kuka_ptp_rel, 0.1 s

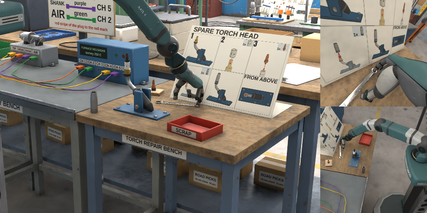R joints 39 89 50 11 40, 626 -415 29, 24 30 -92, 32 -92 -22, 47, tips 15 4 125, 15 89 126, 6 43 75. Torso joints 835. Base. Camera -1092 -1069 582, 87 39 -30, 41 -91 1

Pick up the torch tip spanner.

PTP_REL {A1 1.12, A2 1.28, A3 -2.71, A4 1.35, A5 0.11}
GRIP(47.2)
